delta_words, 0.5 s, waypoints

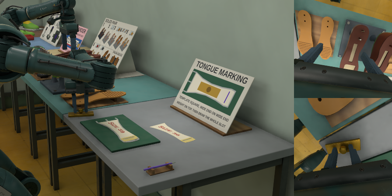R -258 556 1608, 0 100 -1, 97 0 23, 32. L -350 376 1921, 0 100 0, -48 0 88, 110. Base. Camera 582, 0 30 95, 100 -1 0

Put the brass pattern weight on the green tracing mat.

R down 2 tipaway 0 close 30 B500500500
